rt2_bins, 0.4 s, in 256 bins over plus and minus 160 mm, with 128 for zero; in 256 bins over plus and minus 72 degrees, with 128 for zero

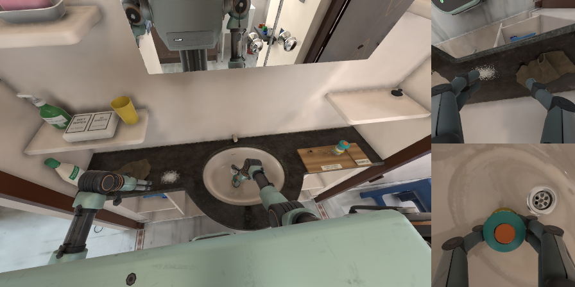R 457 -190 699, 7 21 -97, 80 -60 -7, 36, tips 0 -26 145, 12 26 146, -12 27 146. L 421 300 933, 32 -12 -94, 35 94 0, 79, tips 0 49 145, 12 -48 146, -12 -47 146. Base. Camera 124 -9 1604, 57 -8 -82, -14 -99 0

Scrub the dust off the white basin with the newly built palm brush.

0 150 105 126 125 120 128 212 128 128 128 128 128 128 128 128 128 128 128 128 128 128 128 95 128 128 128 128 128 128 128 128 128 128 128 128
